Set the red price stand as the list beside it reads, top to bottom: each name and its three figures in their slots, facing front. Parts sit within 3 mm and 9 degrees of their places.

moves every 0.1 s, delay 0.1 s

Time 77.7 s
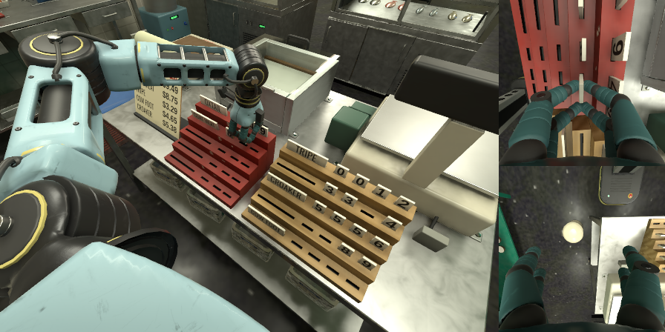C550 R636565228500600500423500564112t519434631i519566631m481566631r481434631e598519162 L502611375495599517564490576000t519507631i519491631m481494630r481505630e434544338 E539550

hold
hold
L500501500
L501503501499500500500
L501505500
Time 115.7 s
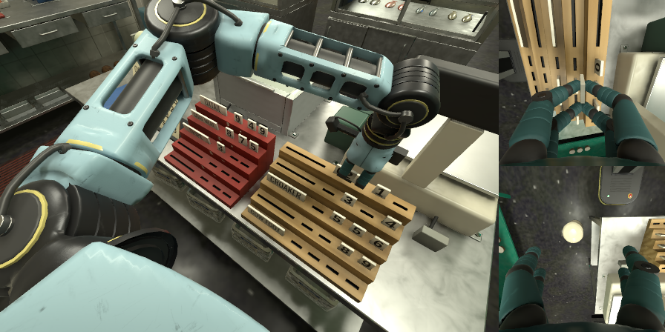C550 R636565228500600500423500564112t519434631i519566631m481566631r481434631e598519162 L558596328509598517563482575000t519509631i519492631m481495630r481505630e482532337 E539550

L436516534e445506510
L436516534500500504500
L436516534500500504500
L436516534500500504500
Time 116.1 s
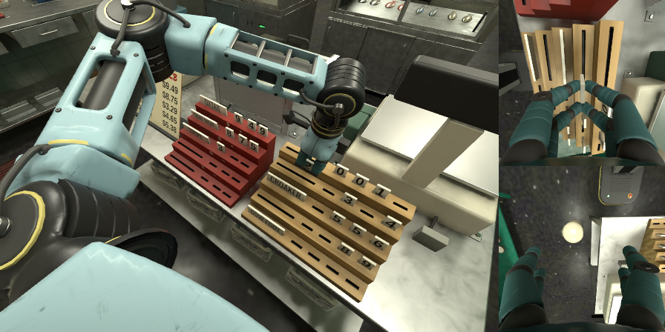C550 R636565228500600500423500564112t519434631i519566631m481566631r481434631e598519162 L539601340505598517563484576000t519509631i519492631m481495630r481505630e464533341 E539550

L436516534500499504500
L436516534500499504500
L436516534500499504500
L437517533500500504500e452515486
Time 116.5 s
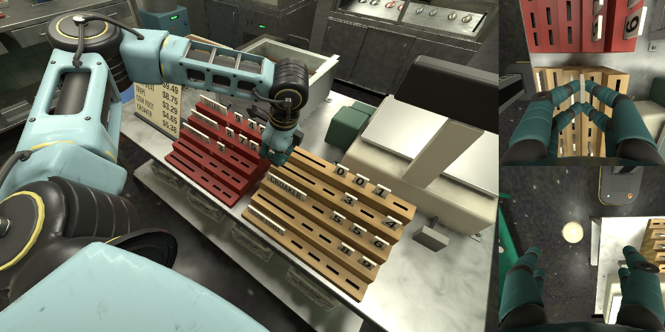C550 R636565228500600500423500564112t519434631i519566631m481566631r481434631e598519162 L517607352501599517563486576000t519509631i519492631m481495630r481505630e441540340 E539550

L439519533500500504500
L445521531500500504500
L453523528
L467523521501500503500
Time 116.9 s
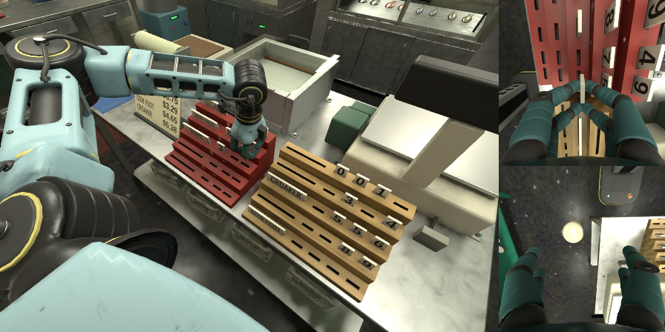C550 R636564228500600500423500564112t519434631i519566631m481566631r481434631e598519162 L500613363498599516564489576000t519509631i519492631m481495630r481505630e428545336 E539550

L479520515
hold
L495506503
hold
